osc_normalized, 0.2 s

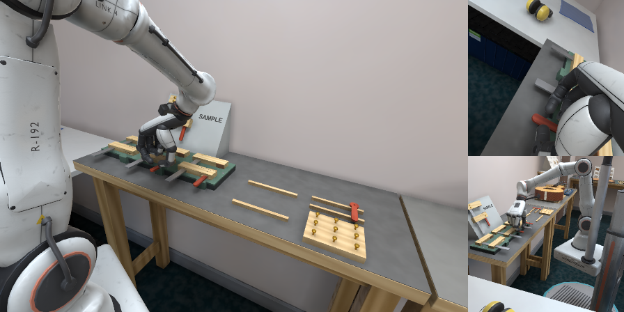R 383 300 39, -10 -6 -99, -31 95 -2, 11, tips 25 44 155, 25 91 157, 9 62 105, -14 57 93, -31 57 82. Base. Camera 95 -330 392, 65 63 -42, 72 -69 6

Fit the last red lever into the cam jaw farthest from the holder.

[0.072, -0.127, 0.071, 0.007, -0.014, -0.199, 0.84, 0.000, 0.000, 0.000, 0.000, 0.000, 0.000, 0.000, 0.000, 0.000, 0.000, 0.000, 0.000, 0.004, -0.005, 0.007, 0.000, 0.000, 0.000]
